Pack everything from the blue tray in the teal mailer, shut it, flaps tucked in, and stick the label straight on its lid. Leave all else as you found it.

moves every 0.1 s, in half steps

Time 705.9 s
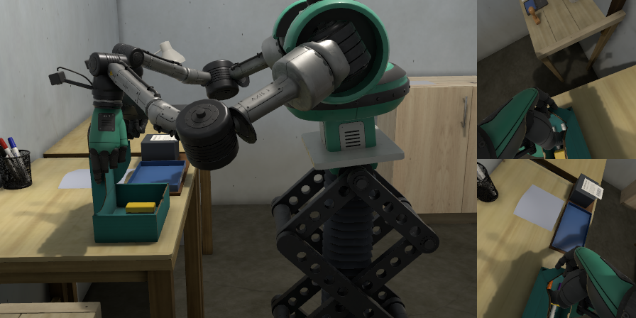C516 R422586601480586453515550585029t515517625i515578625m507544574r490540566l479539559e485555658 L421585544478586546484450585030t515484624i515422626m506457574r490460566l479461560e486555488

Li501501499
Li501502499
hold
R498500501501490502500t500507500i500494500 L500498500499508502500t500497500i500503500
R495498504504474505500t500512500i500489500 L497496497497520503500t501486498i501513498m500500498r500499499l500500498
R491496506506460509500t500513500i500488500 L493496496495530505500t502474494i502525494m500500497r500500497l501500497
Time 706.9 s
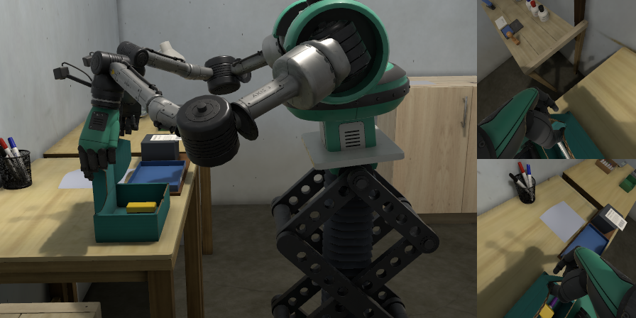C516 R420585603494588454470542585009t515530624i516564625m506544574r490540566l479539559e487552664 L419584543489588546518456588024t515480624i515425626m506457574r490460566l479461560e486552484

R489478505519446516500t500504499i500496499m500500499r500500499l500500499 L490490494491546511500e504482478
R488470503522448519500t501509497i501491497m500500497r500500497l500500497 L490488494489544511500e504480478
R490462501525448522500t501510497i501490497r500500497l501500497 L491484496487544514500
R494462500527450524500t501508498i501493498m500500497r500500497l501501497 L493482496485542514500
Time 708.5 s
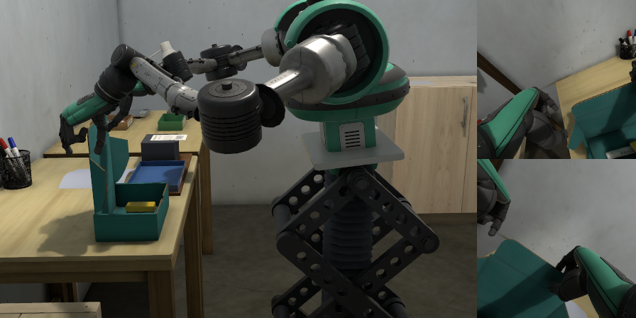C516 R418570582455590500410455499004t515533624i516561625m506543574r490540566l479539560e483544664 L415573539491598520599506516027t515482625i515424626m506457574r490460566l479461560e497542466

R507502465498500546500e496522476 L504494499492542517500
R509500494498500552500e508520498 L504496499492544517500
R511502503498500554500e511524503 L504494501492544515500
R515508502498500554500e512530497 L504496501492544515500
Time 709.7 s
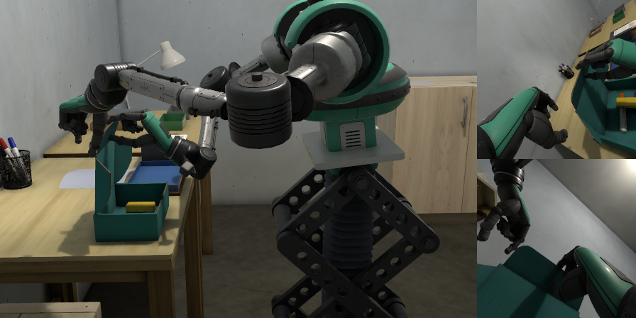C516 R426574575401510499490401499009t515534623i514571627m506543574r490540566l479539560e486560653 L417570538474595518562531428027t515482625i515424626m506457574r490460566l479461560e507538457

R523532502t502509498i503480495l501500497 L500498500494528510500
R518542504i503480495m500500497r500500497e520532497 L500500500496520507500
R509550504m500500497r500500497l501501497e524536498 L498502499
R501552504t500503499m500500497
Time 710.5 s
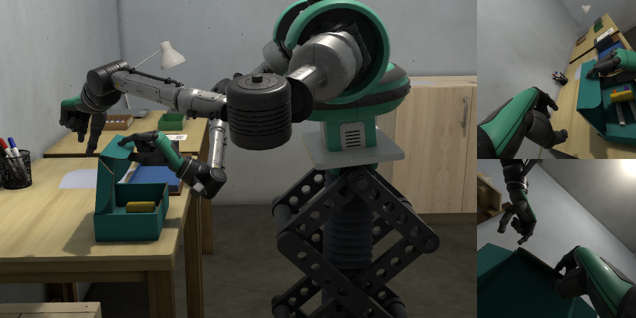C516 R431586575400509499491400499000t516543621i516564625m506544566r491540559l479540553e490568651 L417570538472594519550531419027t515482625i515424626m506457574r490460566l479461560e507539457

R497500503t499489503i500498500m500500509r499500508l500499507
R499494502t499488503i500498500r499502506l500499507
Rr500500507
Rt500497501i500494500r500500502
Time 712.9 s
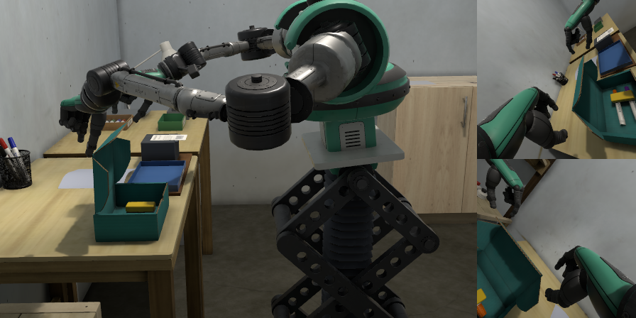C516 R426568605458590489420458458026t515518625i515575625m507544575r490540566l479539560e511532693 L417570538472594519550531419027t515482625i515424626m506457574r490460566l479461560e507539457

R466512513511452493500
R474510509507462496500
R479512506507468496500
R479512506507470496500e481482491 L501502502
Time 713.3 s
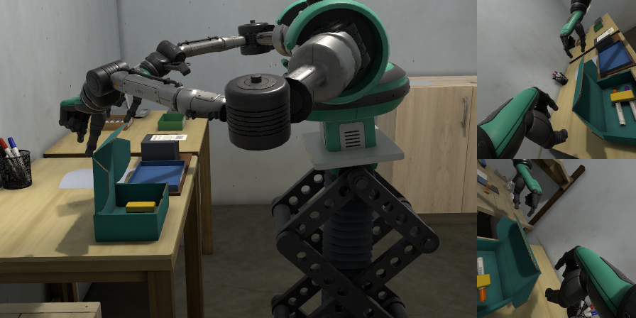C516 R421570607465592484435464434026t515518625i515575625m507544575r490540566l479539560e510528693 L417570538472594519550531419027t515482625i515424626m506457574r490460566l479461560e507539457

R482520501505474496500 L500512506
R484528496505476496500 L499524513500498500500
R486534494505476496500 L498532517
R487534491505476496500 L499534519500498500500
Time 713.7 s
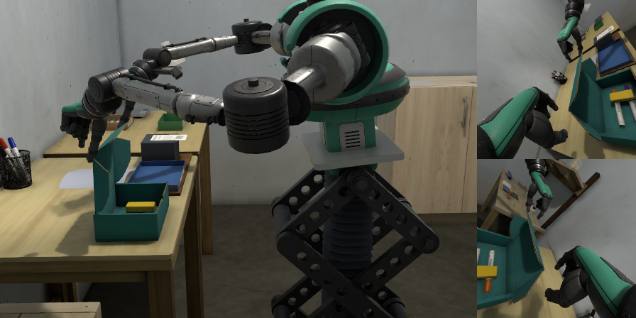C516 R418574607470594482445467423026t515518625i515575625m507544575r490540566l479539560e505527690 L417573540472594519550531419027t515482625i515424626m506457574r490460566l479461560e506541458

R494544485504484499500 L499542521500498500500
R501550479500496500500 L503546520502496499500
R505536482497508497500 L506534515503490497500
R508512490495516495500 L507510511505484495500
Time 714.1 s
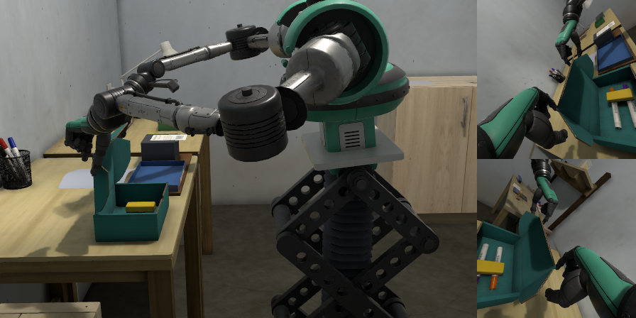C516 R417584603473594481450469419026t515518625i515575625m507544575r490540566l479539560e502531688 L417582544472594519553531422027t515482625i515424626m506457574r490460566l479461560e505544460

R509498495495522495500 L508498508507480494500
R512498497494524493500 L510498506507478494500
R512496491494524491500 L511498509507476494500
R512498484492522494500 L512498515507476494500t501500500
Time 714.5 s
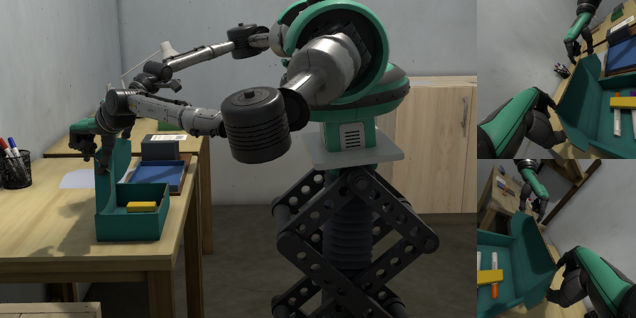C516 R418584602474595481438468428026t515518625i515575625m507544575r490540566l479539560e503530689 L418582545473594519564532430027t514482625i515424626m506457574r490460566l479461560e506545459

R513498480493516498500e499502498 L513498519507484496500
R516500481496508501500 L514498521506492500500t501499500
R520502482495498505500 L517500518504502507500t502498500
R524506487495492512500t502502499 L525506514503508512500
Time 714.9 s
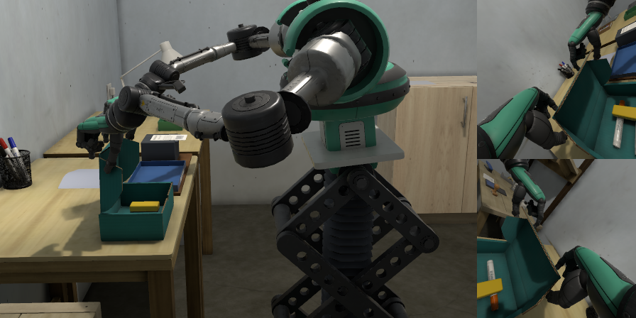C516 R422584598473594479432466435028t513516625i515575625m507544575r490540566l479539560e503531689 L422582550472594521570535438028t513484625i515424626m506457574r490460566l479461560e507546460

R529508494494490516500t503503499 L529510507504510515500
R535512499492492517500t504504499 L534512503507508519500t503496499
R537518500490490517500 L538516502507508519500t504496499
R539520500493490519500t505503500 L540520502507510519500
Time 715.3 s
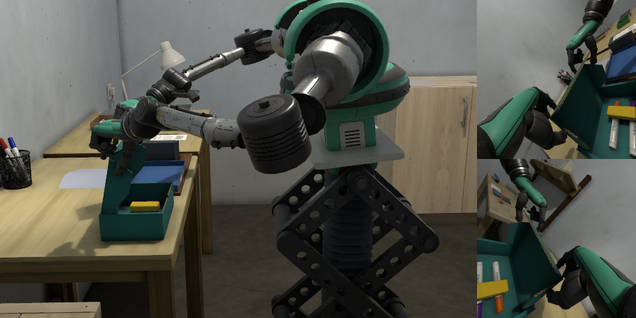C516 R427585597465590474440457433027t513518624i515575625m507544575r490540566l479539560e510535692 L427584550463589525562544436027t513482624i515424626m506457574r490460566l479461560e513548456

R537524500495490518500t505502501 L540524502507512517500
R535526501495490514500t505502501 L536526503504512514500t504498500
R531530500500492508500t505502501 L530528502498508507500t504499501
R526534497506496500500 L524532504492502500500t504499501
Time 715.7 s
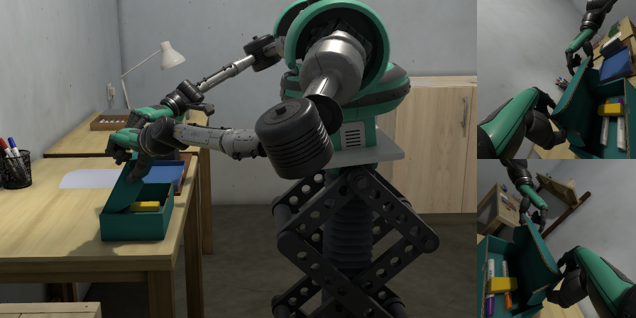C516 R435590597457585468451449430026t515518624i515575625m507544574r490540566l479539560e517540694 L435589551456584531552552432026t514481624i515424626m506457574r490460566l479461560e520549454

R520536497511504495500 L520536505490496494500t504499501
R515536496512510491500t504503500 L518536504489490491500
R512534499511516487500 L513534501491484488500
R509528504507516488500 L507530496492484488500
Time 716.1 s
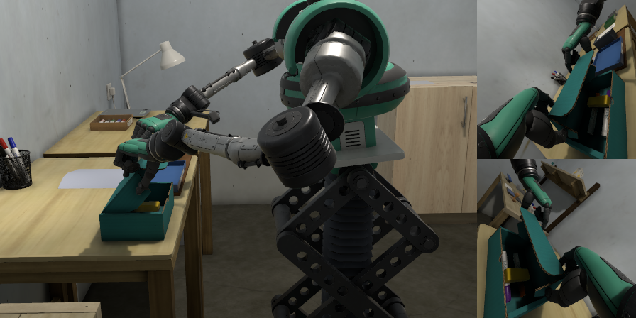C516 R439597597461589477444457429026t516519625i515575625m507544575r490540566l479539560e516543693 L438596551459589522558544432026t516482625i515424626m506457574r490460566l479461560e521553455

R506522509506510492500t502502500 L506524492494490491500
R503518512505504496500 L506518490495496495500
L504512493
R501506504502500499500t501501499 L501506496t501499499i501502499
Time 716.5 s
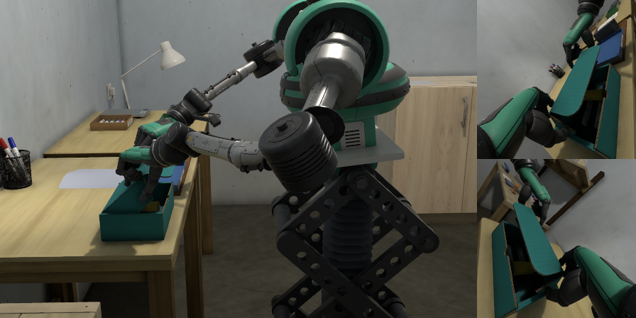C516 R440601599463591482440461430025t517520625i515577625m507544575r490540566l479539560e517544693 L440600550462591517563539433026t518481625i514422626m506457574r490460566l479461560e521554456

Rt500500499 Lt498501499i501503499
Rt499499500 Lt497501500i501504500
R498498501t498498500i500497500 Li500504500
R490486503503502495500t498500500i500499500 Li500505500
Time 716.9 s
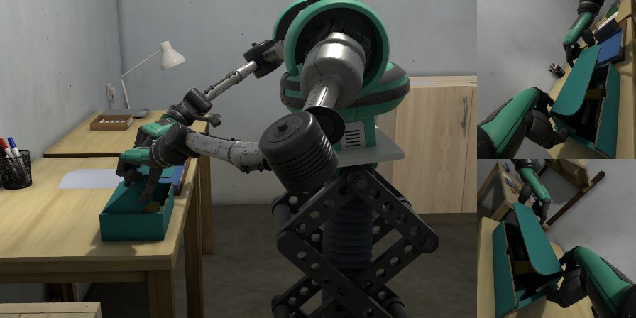C516 R440601599463591482440462430026t517519624i515577625m507544575r490540566l479539560e516544693 L439600549462591517563539433027t515481624i515422626m506457574r490460566l479461560e521554456

R485474504505506488500t498499500i500498500
R489468499512510474500 Li501505500
R500468494516514460500
R507470488520516453500e439470473 Li501505499
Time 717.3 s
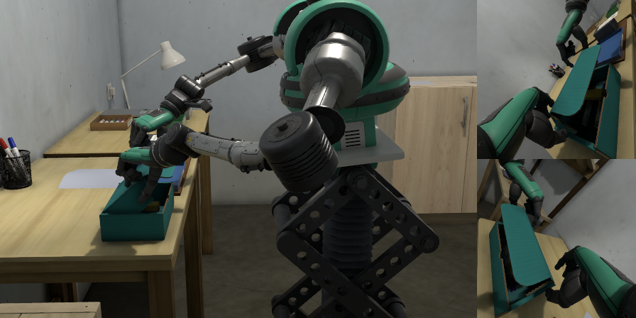C516 R438596599478597490430477432026t515519624i515575625m507544575r490540566l479539560e510539691 L439600549462591517563539433026t515481625i515423626m506457574r490460566l479461560e521554456

R511472487520518451500 Le495494497
R511474487520520451500 Li500505499
R510474483520524451500
R512476474515532457500
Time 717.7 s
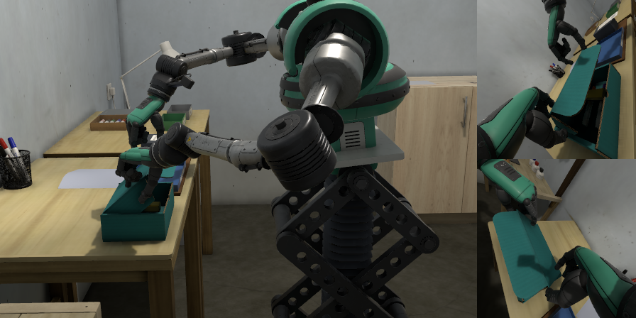C516 R441591598507600503420508440026t515518624i515575625m507544575r490540566l479539560e497535683 L439600549462591517563539433025t515481625i515425625m506457574r490460566l479461560e521554455

R513482465510540468500
R513490455502548485500
R511496449496552501500e470500465
R514502446494552510500 Li501503501
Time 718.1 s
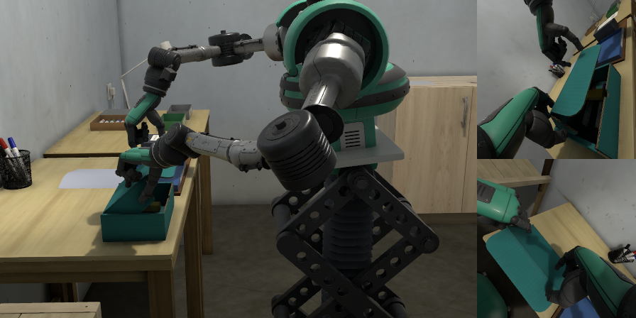C516 R444588588527596500408525471026t515518624i515575625m507544575r490540566l479539560e488534675 L439600549462591517563539433025t515481625i515426625m506457574r490460566l479461560e521554455

R514506446494548514500
R520514451495538514500
R521520463497524513500 L498500499i500503500
R515516479498512509500 L482486496496506495500
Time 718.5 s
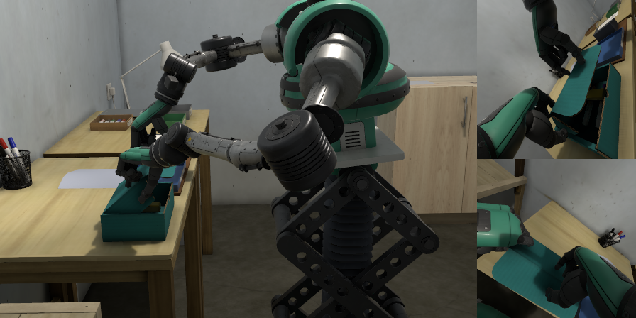C516 R447590579518598492402517495026t515518624i515575625m507544575r490540566l479539560e484537667 L439600549462591517563539433025t515481625i515425626m506457574r490460566l479461560e521554455

R506506492 L465474495495510491500i500502499
R502502499500500500500 L458474499494514487500
R500502500 L465486508493518483500i500498500
Rt501500500 L470490512493520481500i500497500
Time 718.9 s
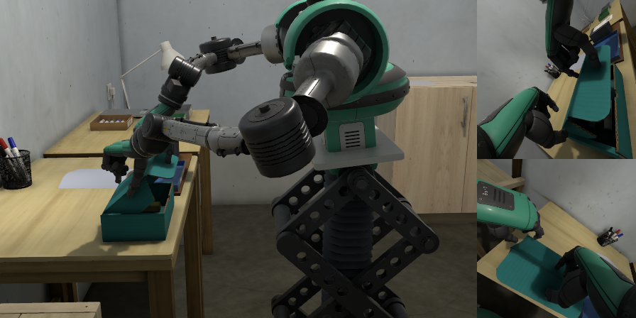C516 R448591577515598491401515498026t515518624i515575625m507544575r490540566l479539560e483538667 L433596549471594517560531426025t515481625i515427625m506457574r490460566l479461560e512548457

L470492512490522478500
L460494519488528472500
L449496526487536466500
Ri500500501 L445500540486542464500
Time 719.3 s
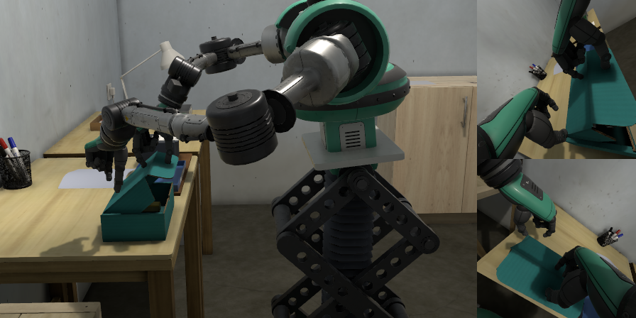C516 R448591577515599491401514498026t515518624i515575625m507544575r490540566l479539560e483538667 L425595552493599512549514414026t515481625i515425625m506457574r490460566l479461560e498546466

L446508552487546466500
L454526568491548475500
L461544579493548483500
L475564577497542490500
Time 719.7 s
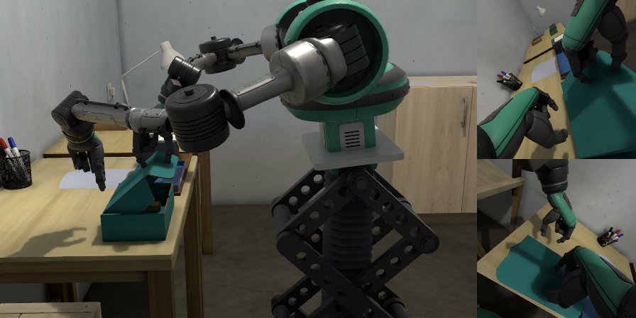C516 R448591577515599491401514498026t515518624i515575626m507544575r490540566l479539560e483538667 L416600565515599503519500402026t515481625i515425625m506457574r490460566l479461560e480548493

Ri500500499 L485576566499534496500
L496576540500518500500
L504564515
Rt499500500 L504540499501500502500
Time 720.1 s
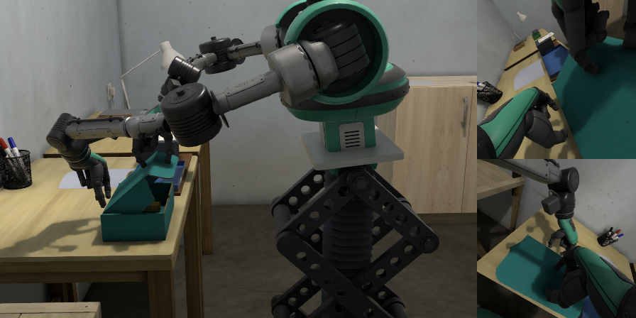C516 R448592577515598491401515498027t516518624i515576625m507544575r490540566l479539560e483538667 L415614575517598500503500400026t515481625i515425625m506457574r490460566l479461560e477552513

hold
hold
L499500498
hold
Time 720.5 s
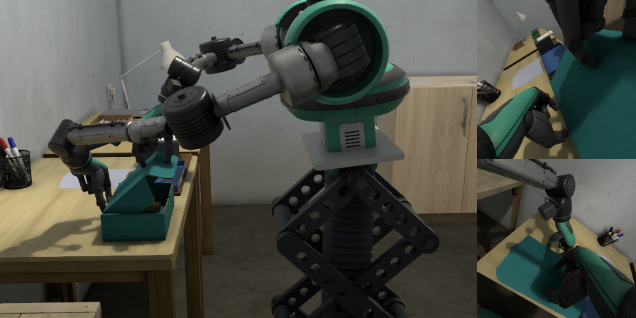C516 R448592577515598491401515498027t515518624i515576625m507544575r490540566l479539560e483538667 L415616574517599500503500400026t515481625i515425625m506457574r490460566l479461560e477552514

Rt500501500
L499500498
R500502500 L499500496
Ri500499501
hold
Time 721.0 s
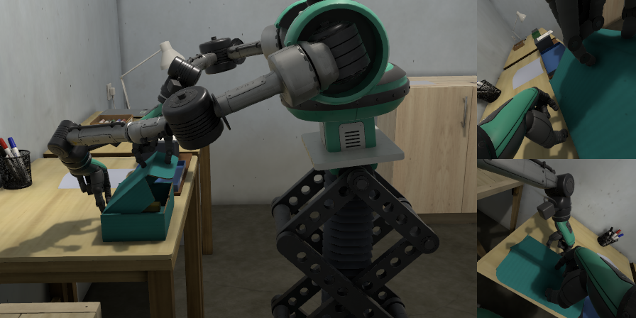C516 R448592577515598491401515498027t515518624i515576625m507544575r490540566l479539560e483538667 L415616574517599500503500400026t515481625i515425625m506457574r490460566l479461560e477552514

Rt500501501
R502502499
R506506498501500510500 L502498499
R512514497500500531500 L508498500498498501500
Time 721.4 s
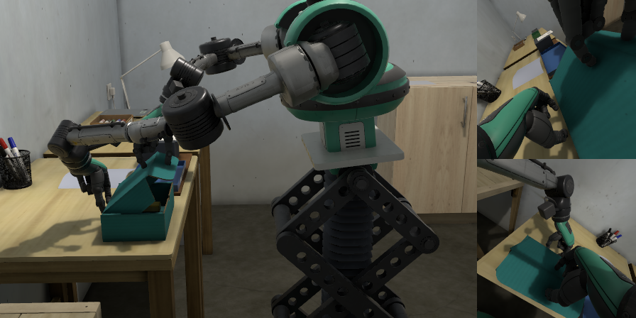C516 R448592577512599491401512498026t515518625i515575626m507544575r490540566l479539560e483538667 L415616574517599500503500400026t515481625i515425625m506457574r490460566l479461560e477552513

R517522495500500546500i500500499 L512500499
R515524496499500550500t500501499
R510526497498498546500e508524498
R502528499498500540500e505522496
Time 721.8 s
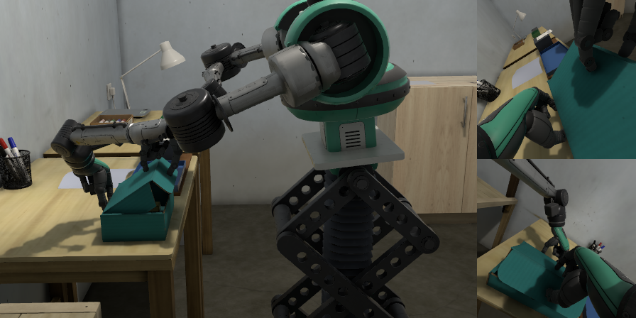C516 R450597577478597491403477497026t514518624i515575625m507544575r490540566l479539560e485543667 L417616573517599500504499400026t515481625i515425625m506457574r490460566l479461560e478553511

R498528499498500532500
R493526498498500521500 L500500500
R489522499499500513500t501502500
R485518500t502503500
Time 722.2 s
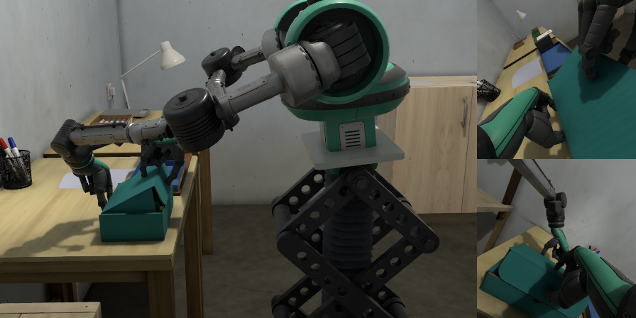C516 R448601577466593491406465497028t514516624i515575625m507544575r490540566l479539560e486547666 L417616573516599500504499400026t514481625i515425625m506457574r490460566l479461560e478553511

R488518501500500506500 Lt501501500
R498520501499500513500 Li500500501
R504522501499500521500t501505500 Lt502501500
R508522500499500525500
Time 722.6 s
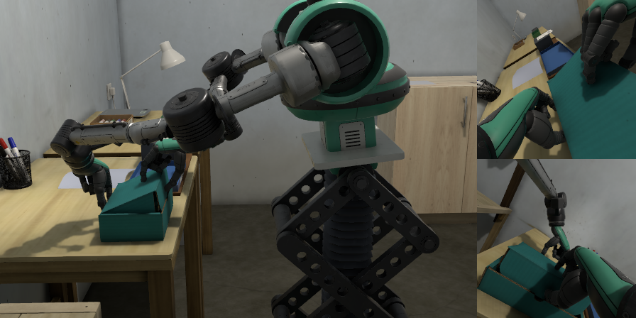C516 R448605577457590490410457497028t515516624i515575625m507544575r490540566l479539560e487550665 L417616573516599500504499400026t514482624i515425626m506457574r490460566l479461560e478553511

R509518502
R506510500501502502500t501505499e498504494 Lt503500500
R504506501500502485500e496490499 Li500500499
R506504500501500473500t500504500
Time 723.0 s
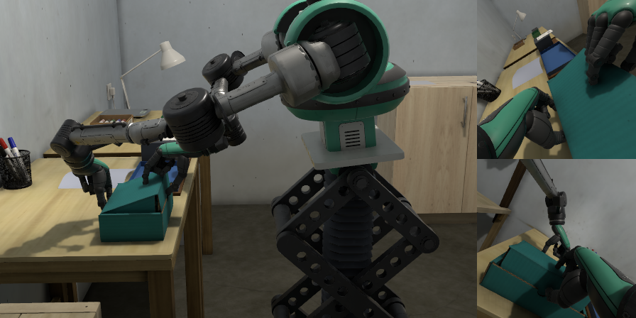C516 R450607577456590490410456498027t516519624i515577625m507544575r490540566l479539560e487551664 L416616573516599500504499400026t514482624i515425626m506457574r490460566l479461560e478553511

R509506502501500466500
R511512501502500470500t499500500
R510520499501500479500t499498500i500496500
R508526500t499497500
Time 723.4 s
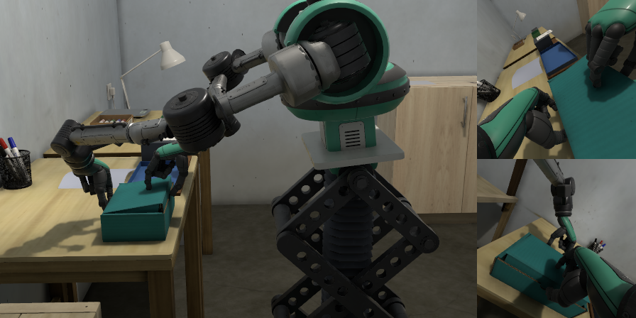C516 R452610577475596491403474498026t515520624i514579625m507544575r490540566l479539560e487550665 L417616574517599500504499400026t516482624i515425625m506457574r490460566l479461560e478553511

R506528500i501494500 Lt499500500
R506526500
R504520499i501493500
R502512499
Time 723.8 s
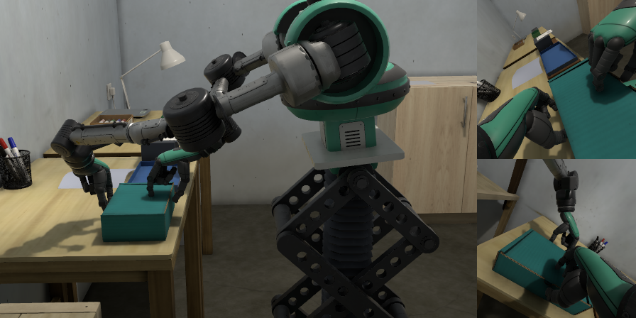C516 R453613577474596491403474498026t515519624i515577625m507544575r490540566l479539560e488552665 L417616574517599500504499400026t515482624i515425625m506457574r490460566l479461560e478553511

Ri501494500
hold
Ri501493500
hold
R502506501t500502500 L500496500t500498500i500501500
R501482512t501504500i501494499m500500499e497480513 L498468499t500493499i501506500m500500499
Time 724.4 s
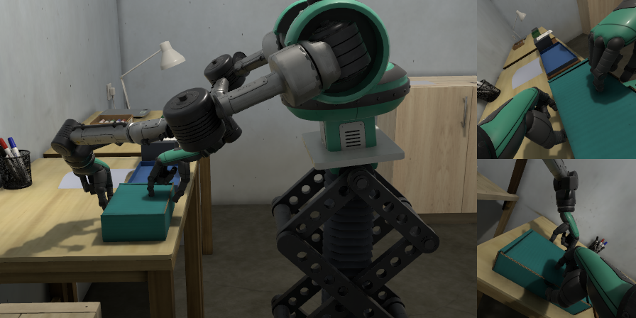C516 R453613577474596491403474498025t515519624i515576626m507544575r490540566l479539560e488552665 L417616573517599500504499400025t515481624i515425625m506457574r490460566l479461560e478553511

R500452529t501508499i501489498m500500497r500500498l500500498e505462532 L496436495t500498500i500501500m500500499e491472474
R492428554501498504500t500500501i499500500m499500500r500500501l501500500e523450562 L501418473496498501500t500492499i501507499r500500499l500500499e495464445
R488430578501496510500t499498500m500500501r500500501l500500501e548446584 L514422444494494502500t499502500i499499500m500500501r500499500l501500500e507468419
R481454598500494515500e574452596 L524444415492490502500r500499500l501500500e524480398
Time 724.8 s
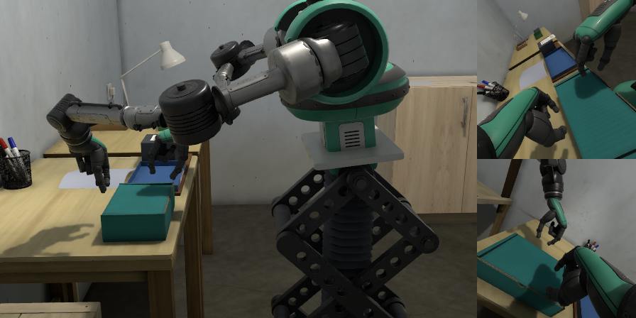C516 R452602587472596491404472496021t515522625i515572625m506543574r490540566l479539559e492543676 L417602568516599498505497400017t515475624i516430625m506457574r490460566l479461559e478547500

R474476609501494518500e595458597 L528466397490488503500r500500501l500500501e537484392
R471492616501492520500t500499500e609466587 L532482388488486503500e544486397
R469496616500492523500e613468573 L531484386488486503500e550484403
R472498618500492523500 L531482386488486503500e555482413
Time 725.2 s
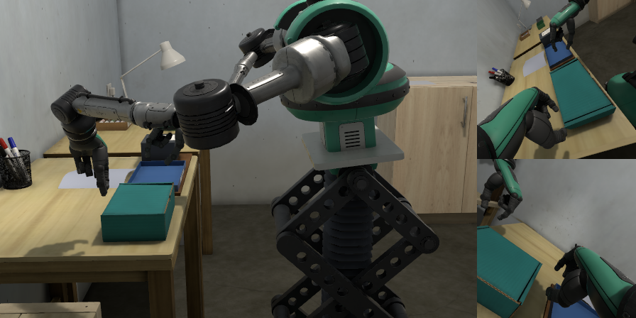C516 R445598613458590489410457491023t515520624i515573626m507544574r490540566l478539560e514535694 L424596543512599492516490402022t515479624i515427625m506457575r490460567l479461560e486544479

R472500618500494523500 L532482388488486503500e561478419
R472500618502494522500 L532482388488486503500
R471500616502492522500 L532484388488488503500
R473500607501492520500 L532484388488488503500
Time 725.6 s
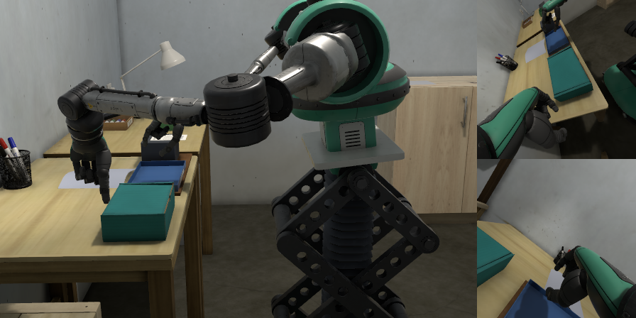C516 R439598637445582487419444486023t515520624i515573626m507544574r490540566l478539560e533530701 L430592520510598485526483405022t515480624i515427625m506457575r490460567l479461560e499539463

R474498596501494518500 L530484390488488503500
R479498582500496516500 L528484397490488503500
R483498569500496515500 L526486406490488503500
R490500540 L521486418490490503500
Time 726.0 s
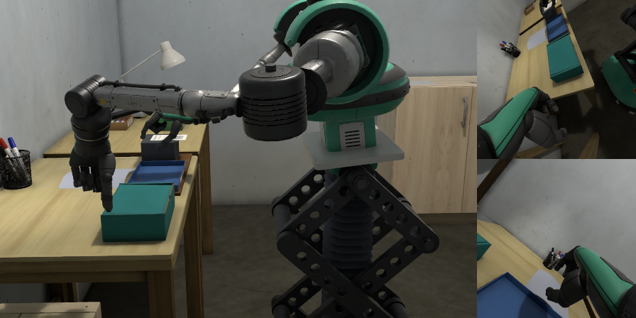C516 R435597653437576486426436483023t515520624i515573626m507544574r490540566l478539560e540528702 L436589499509597479535477409022t515480624i515427625m506457575r490460567l479461560e512535453

R496500516 L518490431492492502500
L511494458
L505498482498498501500
hold
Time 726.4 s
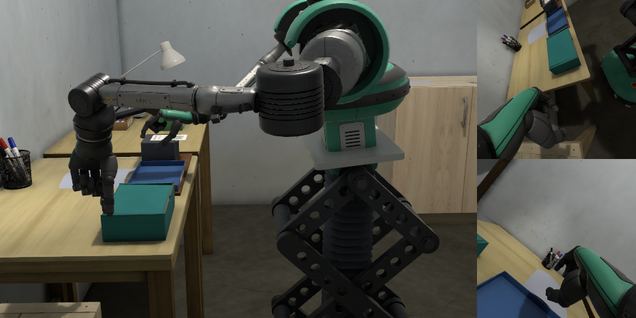C516 R435597654437576486426435483023t515520624i515573626m507544574r490540566l478539560e541528702 L438588491509597477538476411022t515480624i515427625m506457575r490460567l479461560e518533450

hold
hold
hold
R499498498
R499496498 L501498502
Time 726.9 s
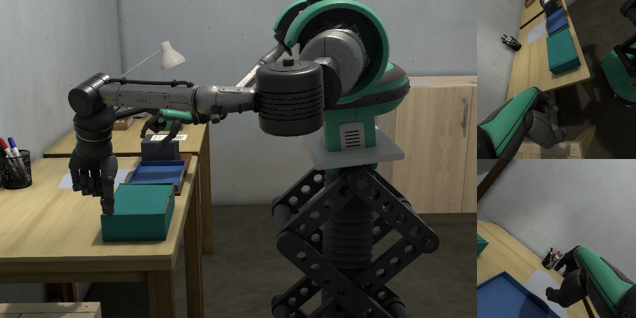C516 R435597654437576486426435483023t515520624i515573626m507544574r490540566l478539560e541528702 L438588491509597477538475411022t515480624i515427625m506457575r490460567l479461560e518533450

hold
hold
hold
L500500500 B500498496
B499490484
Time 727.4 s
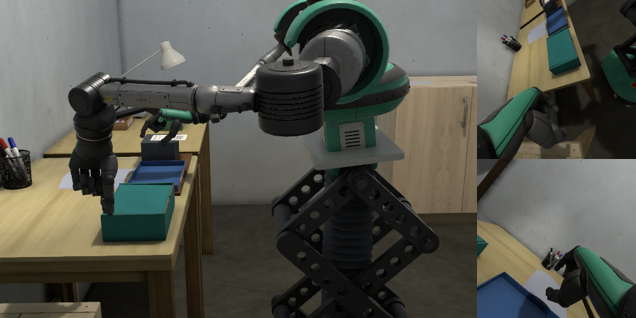C516 R435597654437576486426435483023t515520624i515573626m507544574r490540566l478539560e541528702 L438588492509597477538475411022t515480624i515427625m506457575r490460567l479461560e517533451

B497478466
R500502506 B496466449
B494459438
B494458434
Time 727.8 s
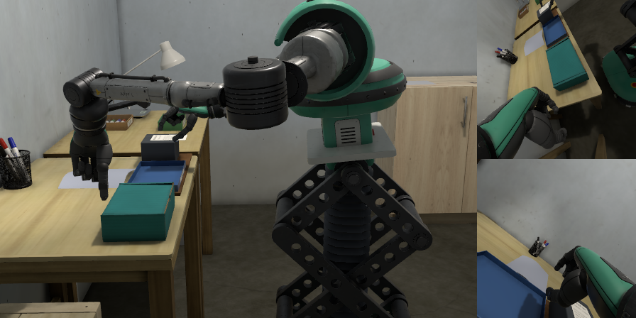C516 R447597681436576494424435493023t515520624i515573626m507544574r490540566l478539560e559528715 L430588519506597476526475407022t515480624i515427625m506457575r490460567l479461560e504533469

B494462439
B496470451
B497480469
hold
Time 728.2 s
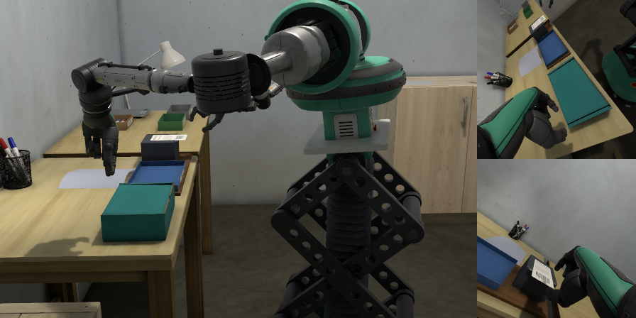C516 R467597709435576503424435504023t515520624i515573626m507544574r490540566l478539560e582528726 L426588552502597475512475404022t515480624i515427625m506457575r490460567l479461560e491533490

hold
hold
hold
hold
